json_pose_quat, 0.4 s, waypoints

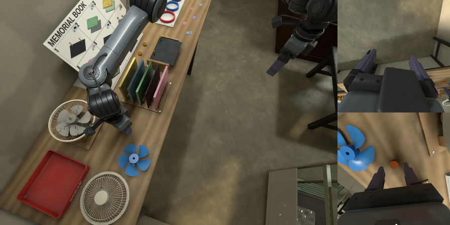R 82 -566 869, 0 -1 -100, -100 -5 0, 52. L 390 -35 1019, 0 0 -100, 0 -100 0, 94. Base. Camera 350 -611 1490, -26 32 -91, 76 65 1
{"right": {"position": [0.082, -0.566, 0.869], "rotation": [0.002, 0.725, -0.689, 0.002], "gripper": 0.052}, "left": {"position": [0.390, -0.035, 1.019], "rotation": [0.000, -1.000, 0.000, 0.000], "gripper": 0.094}, "base": [0.000, 0.000, 0.000]}

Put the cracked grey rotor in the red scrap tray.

{"right": {"position": [0.070, -0.577, 0.959], "rotation": [0.001, 0.725, -0.688, 0.001]}, "left": {"position": [0.391, -0.035, 1.019]}}
